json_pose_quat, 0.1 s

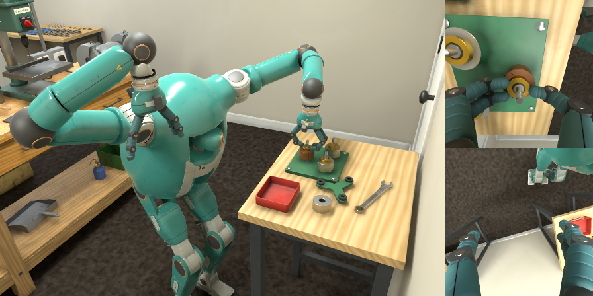R 280 -300 1161, 0 0 -100, 0 100 0, 126, tips 0 -75 146, 12 74 147, -12 74 147. L 378 287 909, -2 1 -100, -97 -24 1, 28, tips 0 23 129, 12 -22 129, -12 -22 129. Base. Camera 957 -749 1591, -61 62 -50, 73 68 -5
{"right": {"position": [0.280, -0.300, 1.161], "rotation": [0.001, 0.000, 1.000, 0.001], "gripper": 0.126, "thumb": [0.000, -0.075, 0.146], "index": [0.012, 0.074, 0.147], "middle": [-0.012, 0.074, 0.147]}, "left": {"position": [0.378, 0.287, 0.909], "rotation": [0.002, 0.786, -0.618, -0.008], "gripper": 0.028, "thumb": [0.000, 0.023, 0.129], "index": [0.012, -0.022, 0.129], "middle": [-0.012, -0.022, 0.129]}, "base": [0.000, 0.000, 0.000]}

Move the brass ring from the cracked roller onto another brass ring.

{"left": {"position": [0.380, 0.287, 0.928], "rotation": [0.002, 0.787, -0.617, -0.007], "gripper": 0.013, "thumb": [0.000, 0.014, 0.126], "index": [0.012, -0.018, 0.128], "middle": [-0.012, -0.017, 0.128]}}
